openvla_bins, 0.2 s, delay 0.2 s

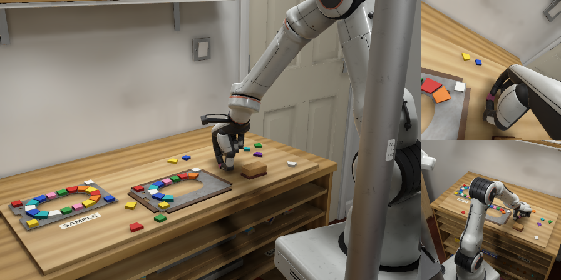R 42 89 1375, 2 94 34, -27 -32 91, 5, tips 24 48 154, 25 86 155, 9 62 93, -14 57 83, -30 58 75. Base. Camera 550, -1 -94 -33

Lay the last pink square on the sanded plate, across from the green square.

124 115 115 128 125 127 0 128 128 128 128 127 128 128 128 127 128 129 127 128 128 128 128 128 128
